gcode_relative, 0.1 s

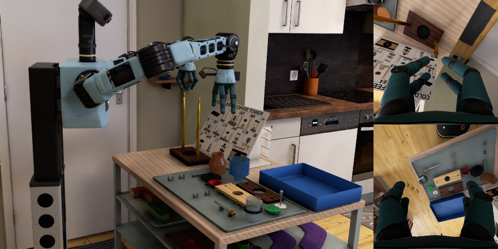R 524 -231 1214, 0 0 -100, 0 100 0, 112, tips 19 -66 131, 19 66 131, -19 66 131, -19 -66 131. L 521 484 1173, 0 0 -100, -68 74 0, 21, tips 19 19 131, 19 -18 131, -19 -18 131, -19 19 131. Base. Camera 126 -1712 1509, 17 96 -23, 98 -17 3

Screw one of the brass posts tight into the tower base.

T2 G91 G1 X-1.1 Y0.2 Z-11.1 A0.0 B-0.1 C3.7 S18.0
T2 M100 (thumb) 0.0 5.1 1.0
T2 M100 (index) 0.0 -6.4 2.0
T2 M100 (middle) 0.0 -7.5 3.0
T2 M100 (ring) 0.0 6.5 2.0
